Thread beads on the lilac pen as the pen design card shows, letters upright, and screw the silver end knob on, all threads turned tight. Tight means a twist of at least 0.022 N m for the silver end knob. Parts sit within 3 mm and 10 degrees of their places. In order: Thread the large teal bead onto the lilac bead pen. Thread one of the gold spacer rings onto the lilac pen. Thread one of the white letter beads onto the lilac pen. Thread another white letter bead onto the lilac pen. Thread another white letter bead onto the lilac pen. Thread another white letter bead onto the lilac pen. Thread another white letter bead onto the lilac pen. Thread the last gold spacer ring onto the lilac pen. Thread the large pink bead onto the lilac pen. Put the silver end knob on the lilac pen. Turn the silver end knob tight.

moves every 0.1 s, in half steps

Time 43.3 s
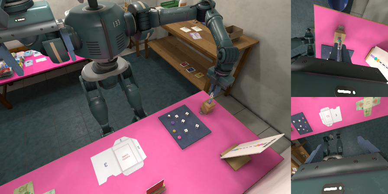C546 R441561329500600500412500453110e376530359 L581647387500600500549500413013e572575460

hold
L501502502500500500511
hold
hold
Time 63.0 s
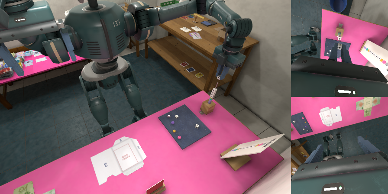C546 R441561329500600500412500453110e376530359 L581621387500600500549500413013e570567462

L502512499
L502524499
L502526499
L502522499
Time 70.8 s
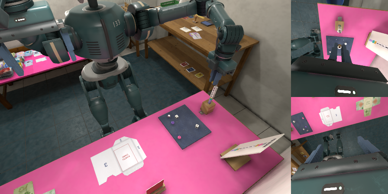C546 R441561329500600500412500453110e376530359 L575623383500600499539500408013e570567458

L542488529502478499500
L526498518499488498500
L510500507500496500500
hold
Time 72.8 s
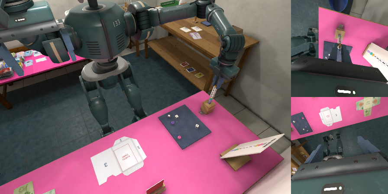C546 R441561329500600500412500453110e376530359 L581635387500600500549500413013e571571461

L500500500500500500510
hold
hold
hold
L498500497
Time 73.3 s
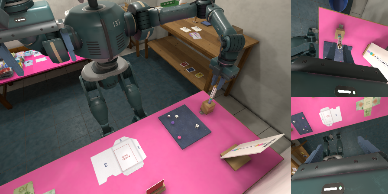C546 R441561329500600500412500453110e376530359 L581635387500600500549500413023e571571461

L482500489
L463500478
L450510463
L441526452e493492448
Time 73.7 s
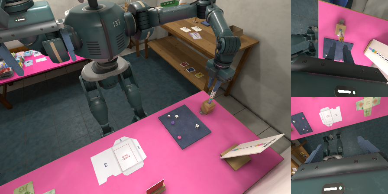C546 R441561329500600500412500453110e376530359 L574635383500600500549500413023e571571457

L438542441
L439552436
L440556433
L441556434499500498500
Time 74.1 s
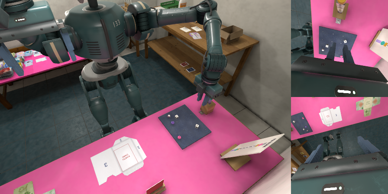C546 R441561329500600500412500453110e376530359 L561646369500600500549501413023e568572441

L441554434
L439556436
L441556434e464526422
L441554434e459528426
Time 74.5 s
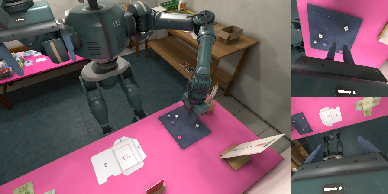C546 R441561329500600500412500453110e376530359 L548658355500600501549500413023e561577424

L444552439e457530432
L450552447
L469546466
L485536484
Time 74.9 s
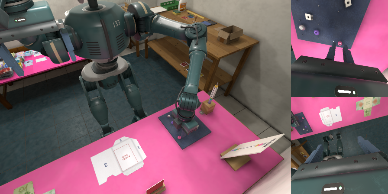C546 R441561328500600500412500453110e376530359 L537669344500600501549500413023e553584411

L496518495
hold
hold
hold
hold
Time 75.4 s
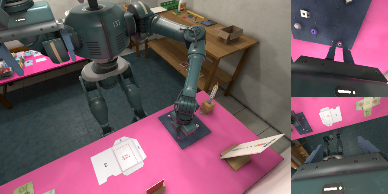C546 R441561329500600500412500453110e376530359 L537672344500600500549500413023e552586410

L501512502
L501524502
L501528502
L502524499
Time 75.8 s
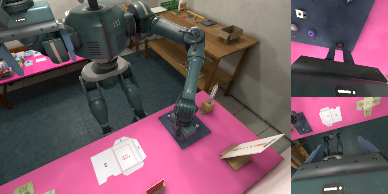C546 R441561328500600500412500453110e376530359 L537676344500600500549500413023e552588410

L500514500
hold
hold
hold
L502500499500500500488
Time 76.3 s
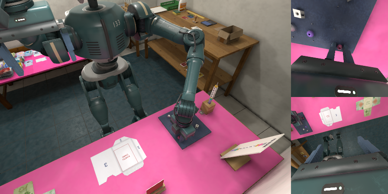C546 R441561329500600500412500453110e376530359 L537677344500600500549500413023e551589410

hold
hold
hold
L500488500
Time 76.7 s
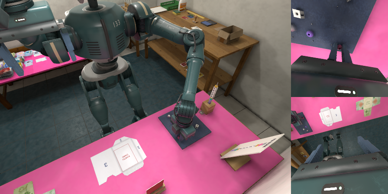C546 R441561329500600500412500453110e376530359 L537677344500600500549500413015e551589410

L501468502
L510448510
L524438525
L536434538
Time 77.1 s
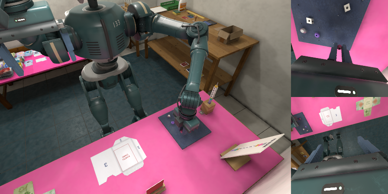C546 R441561328500600500412500453110e376530359 L541666347500600500549500413015e555583414

L547428550
L554428555e538454567
L558428557e533456570
L558428557
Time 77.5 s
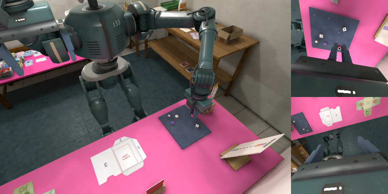C546 R441561329500600500412500453110e376530359 L552650359500600499549499413015e563574428

L555428556
L555426556
L555428556
L556428555
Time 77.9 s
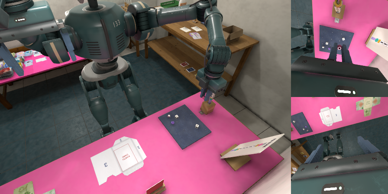C546 R441561329500600500412500453110e376530359 L565634371500600499549499413015e568568444

L558430557
L556440558501498502500
L555456556e505494554
L549474548e502494543
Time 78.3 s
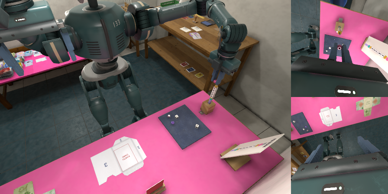C546 R441561329500600500412500453110e376530359 L577622383500600499549500413015e570567457

L538488537e502502533
L524498522
hold
L501500502
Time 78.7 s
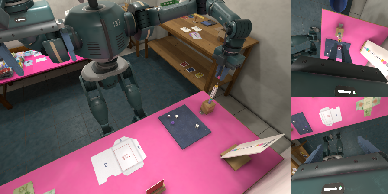C546 R441561329500600500412500453110e376530359 L581622387500600500549500413015e570567462

hold
hold
L502514499
L504526499
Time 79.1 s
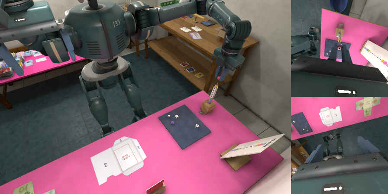C546 R441561329500600500412500453110e376530359 L581623387500600500549500413015e570568462

L504526499
L502522499
L500520500
L500520500
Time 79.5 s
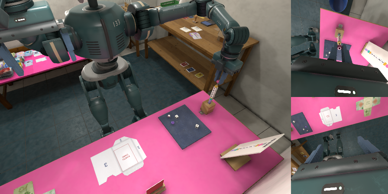C546 R441561329500600500412500453110e376530359 L582628387500600500549500413015e571569461

L498526501
L498528501
L498518501
hold
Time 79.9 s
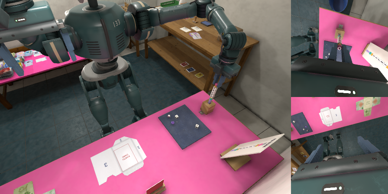C546 R441561328500600500412500453110e376530359 L581633387500600500550500413015e571571462

hold
hold
L500500500500500500511
hold
hold
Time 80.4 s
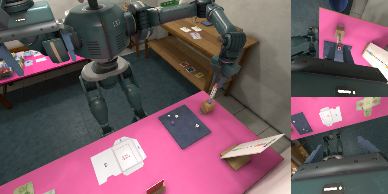C546 R441561329500600500412500453110e376530359 L581633388500600500550500413026e571571462

hold
L491500494
L472500483
L454504475500494500500
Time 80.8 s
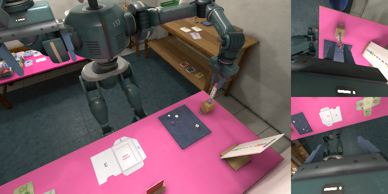C546 R441561329500600500412500453110e376530359 L579633386500600500550500413026e571571460

L442516476500484500500
L443526480500474500500e496490478
L448532487500466500500e497494480
L450534490500464500500
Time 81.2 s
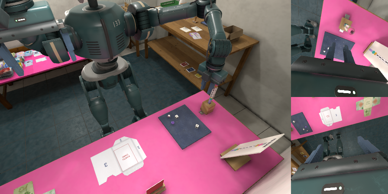C546 R441561329500600500412500453110e376530359 L567637382500600500564500423026e570569455

L452538493500464500500
L454538492500464500500
L453538490498462501500
L453536490497462500500
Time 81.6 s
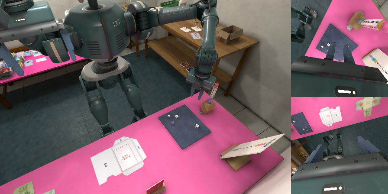C546 R441561329500600500412500453110e376530359 L556646380500600500583500444026e570571451

L453536490500464500500
L453536490500464500500
L454538492500464500500e492502466
L454536492500464500500
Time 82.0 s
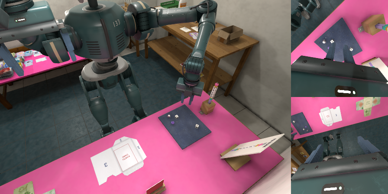C546 R441561328500600500412500453110e376530359 L546654378500600500595500468026e569572444

L454534492500464500500
L451536492498462501500
L451538492498462501500
L454538492500464500500
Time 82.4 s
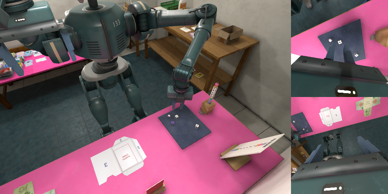C546 R441561329500600500412500453110e376530359 L537661377500600500600500492026e567574436

L456540491500464500500
L464540492499472498500
L478538497500482500500
L490526497
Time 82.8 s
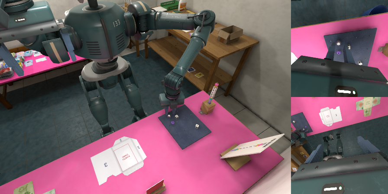C546 R441561328500600500412500453110e376530359 L528670375500600500599500516026e564578429

L497512500
hold
L500500500
hold
L500506500
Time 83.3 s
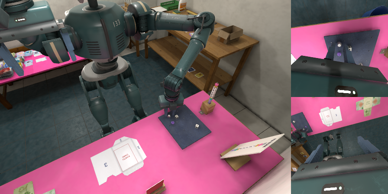C546 R441561329500600500412500453110e376530359 L527672375500600500599500517026e564579428

L500516500e496504491
L502524499
L502524499499498498500
L500518500
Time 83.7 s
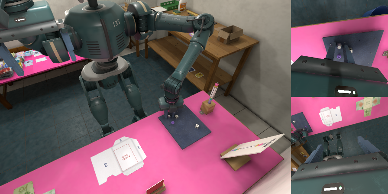C546 R441561328500600500412500453110e376530359 L528676375500600500598500517026e563581427

hold
hold
hold
L500500500500500500486
hold
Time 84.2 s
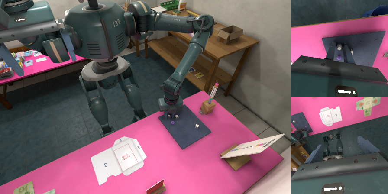C546 R441561329500600500412500453110e376530359 L528677375501600500598499518021e563581427

hold
hold
L500488500
L501466502500498500500
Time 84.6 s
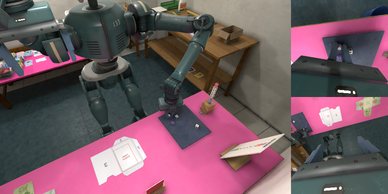C546 R441561328500600500412500453110e376530359 L528675375501600500598499518015e563581427

L507452502500488500496
L515452504500474500500
L521458504501466502500
L524466505500464500500
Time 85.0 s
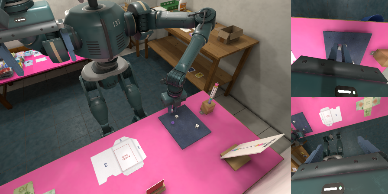C546 R441561329500600500412500453110e376530359 L530666376500600500594500533015e565576432

L524472505500462500500
L522474506500462500500e504484519
L524474505500462500500e503482518
L522474506500462500500
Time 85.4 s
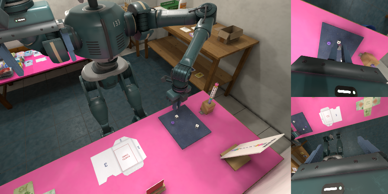C546 R441561328500600500412500453110e376530359 L536659377500600500579500561015e567573437

L522474506500462500500
L522474506500464500500
L524472505500464500500
L524472505500462500500
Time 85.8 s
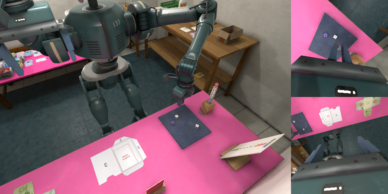C546 R441561329500600500412500453110e376530359 L541654378500600500559500581015e568571441

L524474505500462500500
L522474506500462500500
L522474506500464500500
L522474506500464500500
